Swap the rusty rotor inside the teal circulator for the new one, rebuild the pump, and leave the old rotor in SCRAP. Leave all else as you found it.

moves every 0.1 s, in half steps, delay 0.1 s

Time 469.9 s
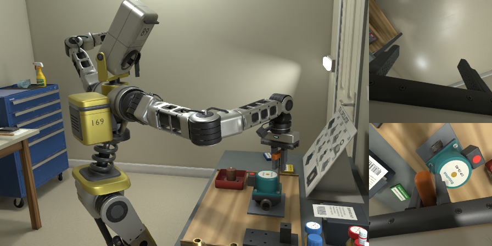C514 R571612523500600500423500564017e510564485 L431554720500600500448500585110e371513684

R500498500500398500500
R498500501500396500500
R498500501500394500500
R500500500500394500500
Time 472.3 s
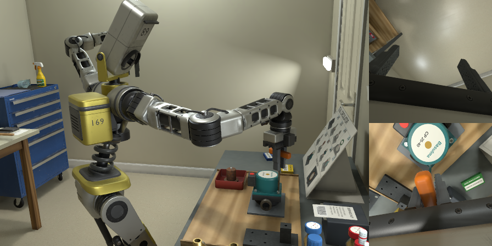C514 R571611522500600500574500568017e510564486 L431554720500600500448500585110e371513684

R501508502500422500500
R501514502500448500500
R500510500500474500500
R500504500
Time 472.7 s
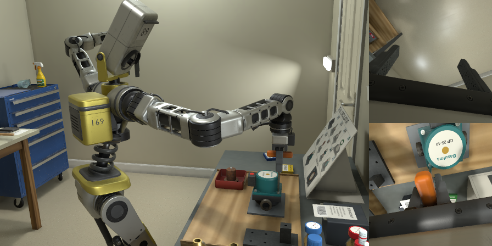C514 R571613523500600500524500597017e510565486 L431554720500600500448500585110e371513684

hold
hold
R500502500500542500500
R500502500500586500500
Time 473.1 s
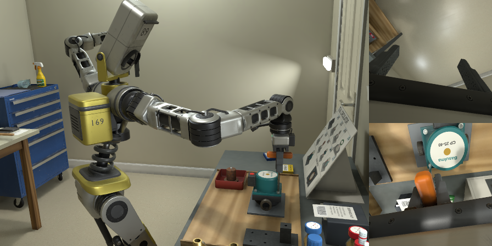C514 R571613523500600500521500598017e510565486 L431554720500600500448500585110e371513684

R499502498500606500500
R499502498500608500500
R500502500500606500500
R500502500500606500500
